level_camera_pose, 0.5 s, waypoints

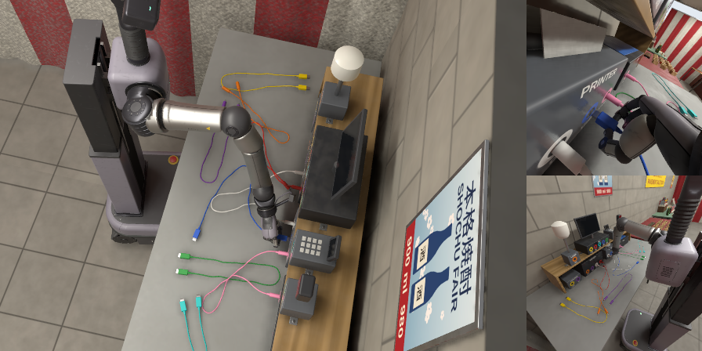R 182 1783 590, 41 91 -8, -16 -2 -99, 6, tips 15 25 91, 15 50 92, 5 38 53, -8 36 47. Base. Camera 1816, 6 91 42, 100 -7 0
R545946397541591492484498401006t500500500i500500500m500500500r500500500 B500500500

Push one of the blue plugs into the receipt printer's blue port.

R548946398540591491485497401000t502519490i504483488m500499501
